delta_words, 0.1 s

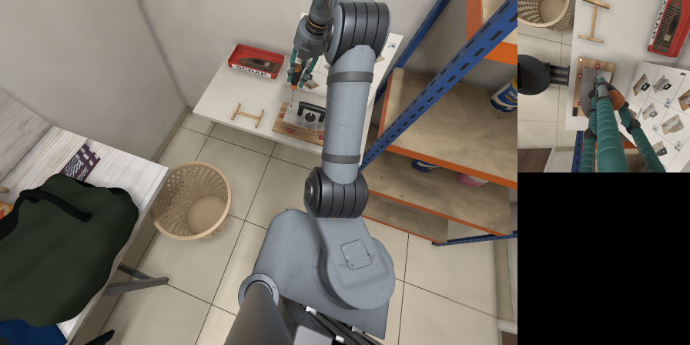R 140 579 627, -10 99 10, -56 -14 82, 38. Base. Camera 829, 0 92 40, 100 0 0

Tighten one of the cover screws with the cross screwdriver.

R right 5 down 13 close 14
